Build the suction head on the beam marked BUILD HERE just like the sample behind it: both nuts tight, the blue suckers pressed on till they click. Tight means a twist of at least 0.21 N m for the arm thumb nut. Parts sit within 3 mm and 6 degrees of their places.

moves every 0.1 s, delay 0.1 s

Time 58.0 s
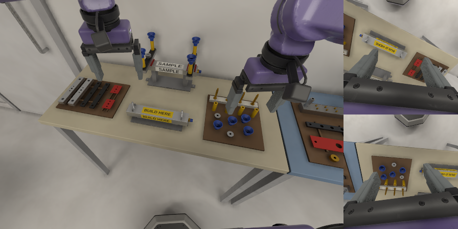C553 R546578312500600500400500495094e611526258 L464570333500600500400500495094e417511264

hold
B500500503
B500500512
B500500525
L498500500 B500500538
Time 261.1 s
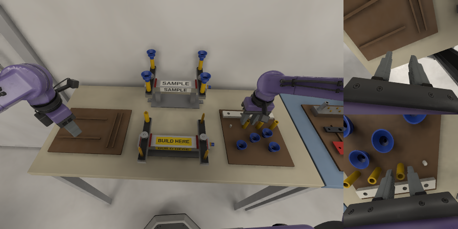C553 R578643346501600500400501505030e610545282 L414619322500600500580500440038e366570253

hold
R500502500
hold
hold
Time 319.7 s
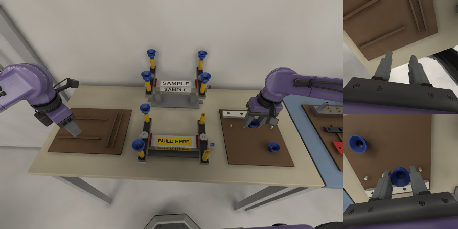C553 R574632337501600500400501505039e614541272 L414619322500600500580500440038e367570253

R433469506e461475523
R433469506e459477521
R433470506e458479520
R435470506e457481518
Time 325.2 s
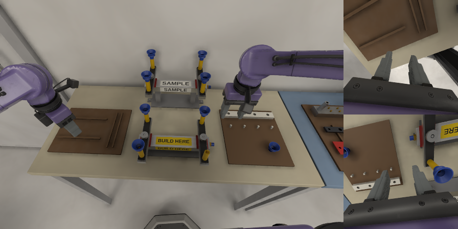C553 R553616333500600500400500505050e605531274 L414619322500600500580500440038e366570253

R565531479e544536462
R565532479e543542458
R558528481
R545523485
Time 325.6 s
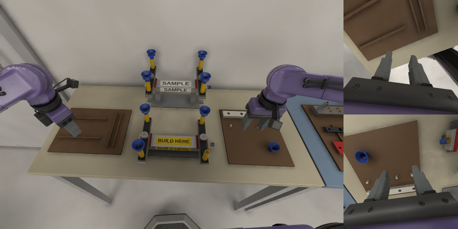C553 R573625327499600500400499505050e619541263 L414619322500600500580500440038e366570253

R533517489500500499500
R524513491e517539480
R521510493e521575477
R520510493e518603476
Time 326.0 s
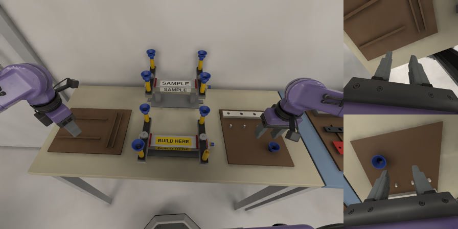C553 R585631323499600500400499504050e626552254 L414618322500600500580500440038e366570253

R524512493e508611475
R531515492e499590474
R533517490e495560474
R527517491e496531480
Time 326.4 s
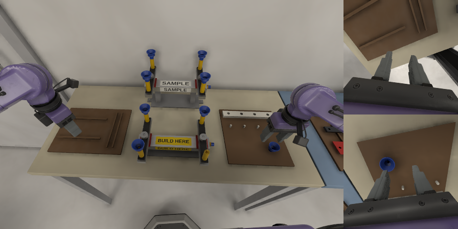C553 R591635321499600501400499504050e630583246 L413618322500600500580500440038e366570253

R518514494
R509509497
R504505499
hold
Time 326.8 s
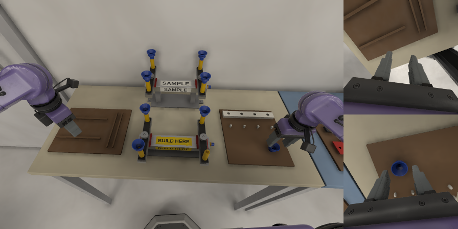C553 R598639319500600501400500505050e629591241 L414618322500600500580500440038e366570253

hold
hold
R500504500
R500508500e501495500
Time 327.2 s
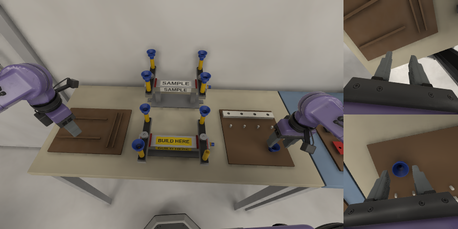C553 R598640319500600500400500505050e630591241 L414618322500600500580500440038e366570253

R501517500e502492499
R501522499e502489500
R501523499e502489501
R500519500
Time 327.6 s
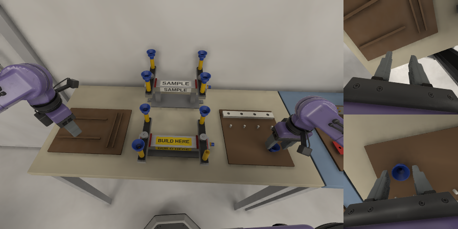C553 R598645319500600500400500505050e630589241 L414619322500600500580500440038e366570253

R500512500
hold
hold
hold
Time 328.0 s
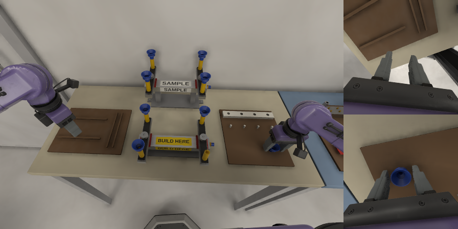C553 R599649319500600500400500505050e630587241 L414619322500600500580500440038e366570253

hold
R500500500500500500460
R500500500500500500460
R500500500500500500460
hold
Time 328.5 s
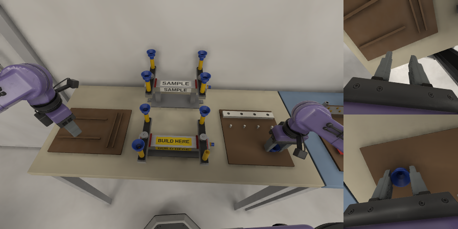C553 R598649319500600500400500505038e630587241 L414619322500600500580500440038e366570253

R500497500
R500491500
R496480499
R489466498
R476459495
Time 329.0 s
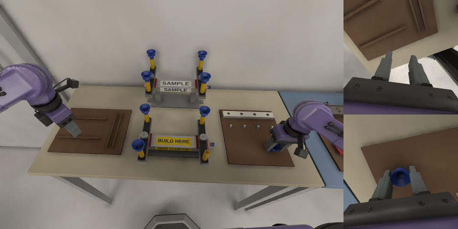C553 R598647319500600500400500505038e630587241 L414619322500600500580500440038e366570253

R461458492
R447463489
R438468487
R434472486
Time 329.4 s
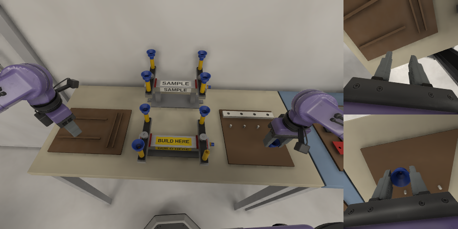C553 R589634317500600501400500505038e631581244 L414619322500600500580500440038e366570253

R432474486
R432475485
R431475485
R431475485
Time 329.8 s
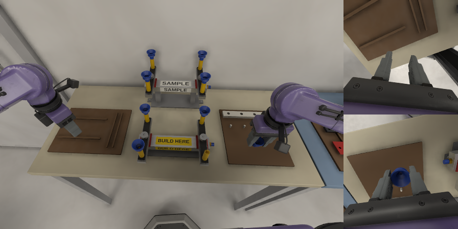C553 R569626313501600501400501505038e629562255 L414619322500600500580500440038e366570253

R431475486
R431475486
R431475486e452451534
R436478486e453460530
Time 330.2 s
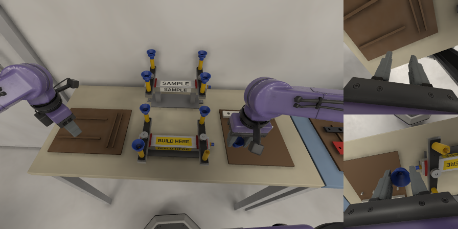C553 R548618309501600501400501505038e617542267 L414619322500600500580500440038e366570253

R444483488e458470525
R458493491
R473502495
R486507498
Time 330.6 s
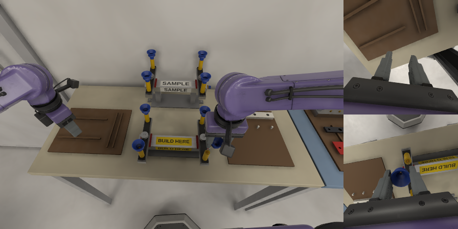C553 R530612305501600500400501505038e604531276 L414619322500600500580500440038e367570253

R494507499
hold
hold
hold
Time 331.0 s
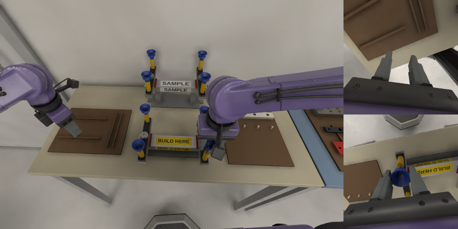C553 R527614304500600500400500505038e601530278 L414619322500600500580500440038e366570253

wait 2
R501501499
R501502498
R501503496
R500504497
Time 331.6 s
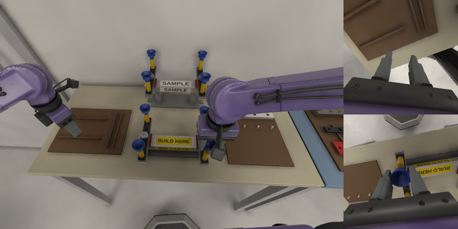C553 R527615304500600500400500505038e601530278 L414619322500600500580500440038e366570253

R500505498
R500506499
R500507499
R500508499
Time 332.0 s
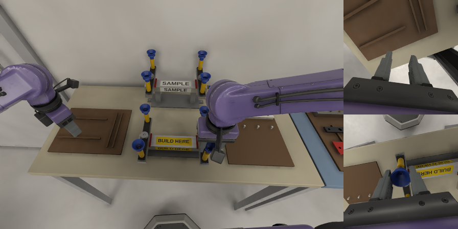C553 R527616303500600500400500505038e601530279 L414619322500600500580500440038e366570253

R500508499
R500508500
R500507500
R500506500
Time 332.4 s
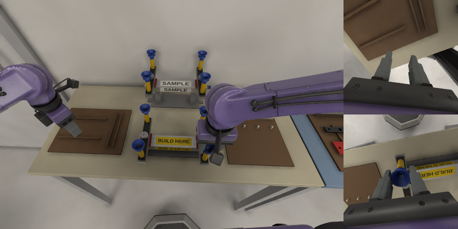C553 R527618303500600500400500505038e600531280 L414619322500600500580500440038e366570253

hold
R500503500
R500501500
R500500500
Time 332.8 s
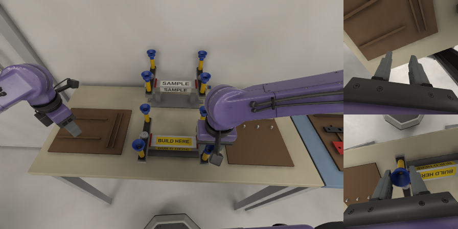C553 R527619303500600500400500505038e600531280 L414619322500600500580500440038e366570253

R500499500
hold
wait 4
R500499500500500500514
R500499500500500500512
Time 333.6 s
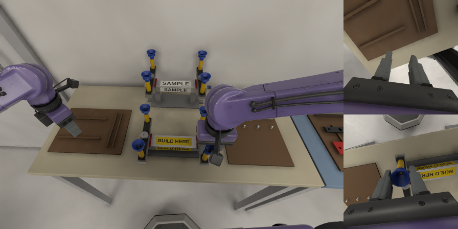C553 R527619303500600500400500505038e600531280 L414619322500600500580500440038e366570253

hold
hold
R501497500
R500492500
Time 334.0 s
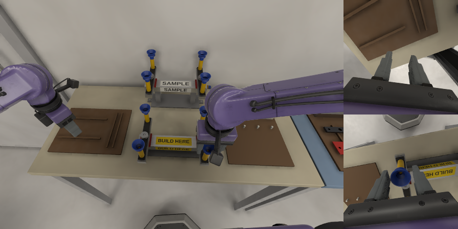C553 R527619303500600500400500505050e600531280 L414619322500600500580500440038e366570253

R500482500e504498493
R500469499e506495488
R505463500
R514464500
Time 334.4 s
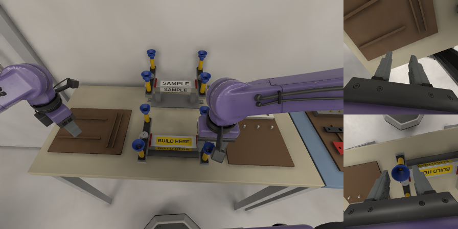C553 R527613303500600500400500505050e601530278 L414619322500600500580500440038e366570253

R528473501
R543485502
R556494502e546535467
R564499502e552553466
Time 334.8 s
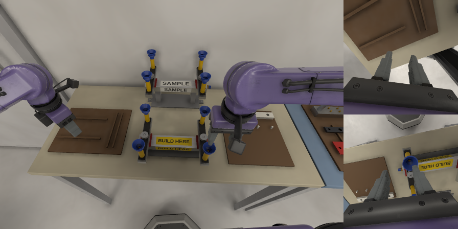C553 R535605304500600501400500505050e608531270 L414619322500600500580500440038e367570253

R568501502e552569465
R570502503e546577463
R568503503e536579464
R564503502
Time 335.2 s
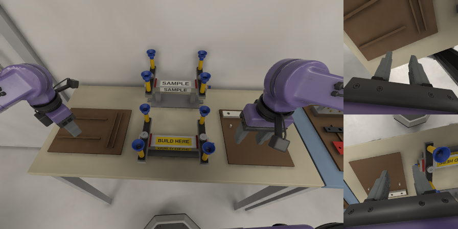C553 R555604304499600500400499504050e624549259 L413619322500600500580500440038e366570253

R555503502
R542502501
R527501501
hold
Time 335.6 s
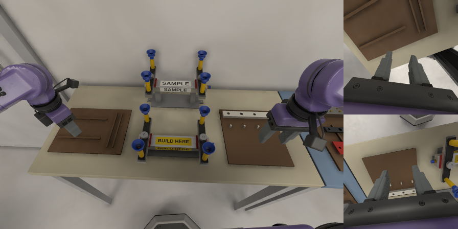C553 R571605305499600501400499504050e630569249 L413619322500600500580500440038e366570253

hold
R502501500
hold
hold
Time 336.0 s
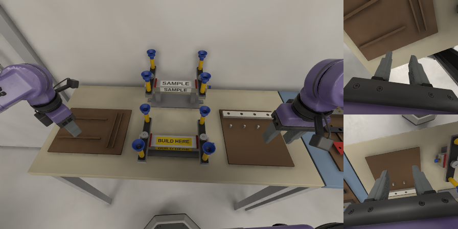C553 R574605305500600500400500505050e631572247 L414619322500600500580500440038e366570253

hold
hold
hold
hold
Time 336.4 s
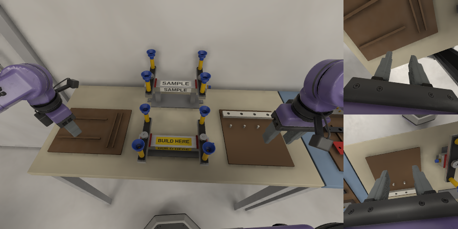C553 R574605305500600500400500505050e631572247 L414619322500600500580500440038e366570253

hold
hold
hold
hold
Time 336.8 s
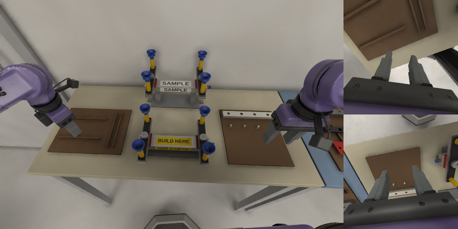C553 R574605305500600500400500505050e631572247 L414619322500600500580500440038e366570253

done
